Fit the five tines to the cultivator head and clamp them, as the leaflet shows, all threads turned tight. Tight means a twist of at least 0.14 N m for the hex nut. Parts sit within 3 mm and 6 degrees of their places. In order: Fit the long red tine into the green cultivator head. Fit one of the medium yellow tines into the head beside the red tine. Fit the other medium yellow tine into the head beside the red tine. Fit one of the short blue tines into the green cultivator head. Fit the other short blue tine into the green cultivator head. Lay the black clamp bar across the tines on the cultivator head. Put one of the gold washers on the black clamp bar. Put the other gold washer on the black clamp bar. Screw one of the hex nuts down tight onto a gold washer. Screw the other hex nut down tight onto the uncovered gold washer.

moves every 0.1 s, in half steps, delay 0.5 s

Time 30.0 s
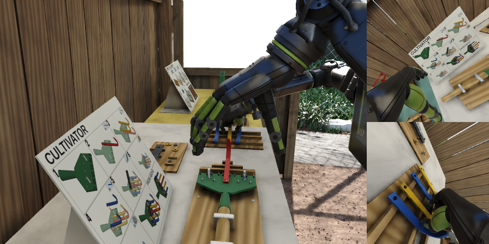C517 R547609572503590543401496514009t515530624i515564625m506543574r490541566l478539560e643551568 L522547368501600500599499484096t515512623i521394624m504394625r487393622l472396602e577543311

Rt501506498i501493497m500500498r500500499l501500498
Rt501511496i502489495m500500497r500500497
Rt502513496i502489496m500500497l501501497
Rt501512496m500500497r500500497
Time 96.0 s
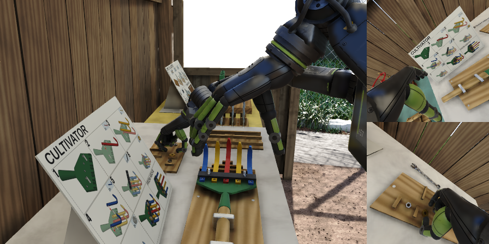C517 R491612522500600500403500525018t517524606i517570608m506543575r490540566l479539560e582545549 L522548368501600500599499485096t515512623i521394624m504394625r487393622l472396602e577544311

Rt500505501i500496501
Rt500505500
Ri500496500
Ri500495500
Rt500501500
Rt500502500i500496500
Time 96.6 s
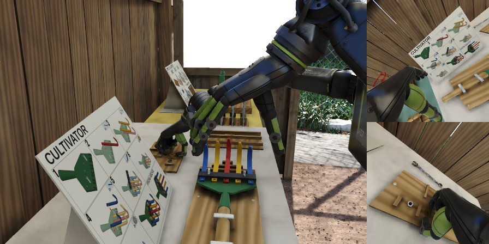C517 R490615523499600500403499525017t517524606i517569607m506543575r490540566l479539560e582547549 L522548368501600500599499484096t515512623i521394624m504394625r487393622l472396602e577543311

Rt500503500i500496500
Rt500503500i500496500
Rt500499500i500499500
Rt500502499i500497499m500500498r500501498l500500498
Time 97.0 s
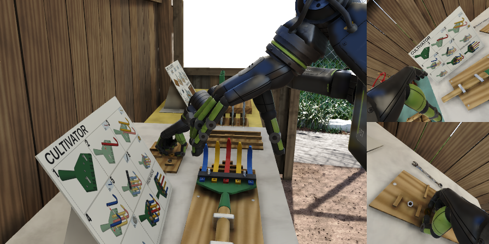C517 R490615522499600500403499525010t517529606i518565607m506543574r490540566l479539560e582547549 L522548368501600500599499485096t515512623i521394624m504394625r487393622l472396602e577544311

Ri501497498m500500497r500500497l501500497
Rt501504499i501496499m500500497r500500497
Rm500500497r500500497l501501497
Rt500503499m500500497r500500497
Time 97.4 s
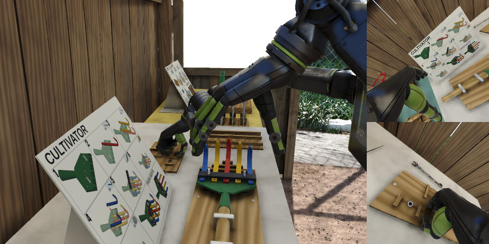C517 R490615522499600500403499525007t517531607i518562608m506543574r490540566l479539560e582547549 L522548368501600500599499484096t515512623i521394624m504394625r487393622l472396602e577543311

Rm500500497r500500497l500500498
R503500500m500500497r500501498l500500498
R503490500
R503476500m500501498r500501498l500501499
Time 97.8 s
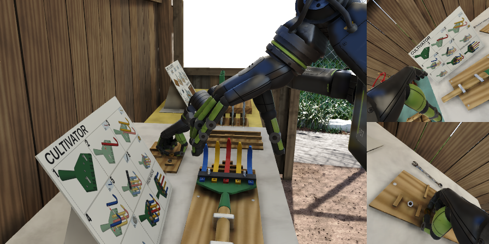C517 R490615523499600500403499525007t518531606i518562607m506543571r490540563l479539557e582547549 L522548368501600500599499484096t515512623i521394624m504394625r487393622l472396602e577543311

R503454500t500504498i500495497m500501498l500501499
R503438500
R503420500500498500500t500505498i501494498m500500497r500501498l500501498e507464502
R505410493e504460499
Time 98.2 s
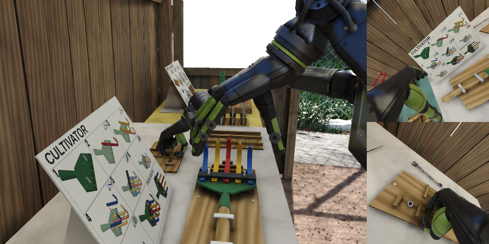C517 R490615523500600500403500525006t518531606i518562608m506543568r490540560l479540554e582547549 L522548368501600500599499485096t515512623i521394624m504394625r487393622l472396602e577544311

R514414470500496500500e506460498
R526428447m500501499r499501499l500501499
R535450427500496500500
R539474416500494500500
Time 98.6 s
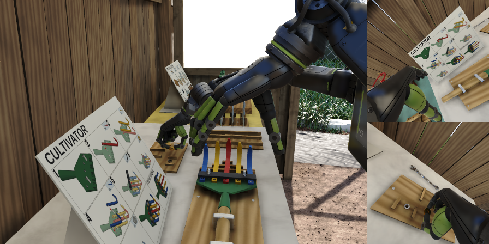C517 R491605522500600500403500525007t518531606i518561608m506544565r490541559l478541553e583541550 L522548368501600500599499484096t515512623i521394624m504394625r487393622l472396602e577543311

R541490409
R541496409499496498500e479484478
R543498407502494499500e475484474
R544498409502494499500e474482469
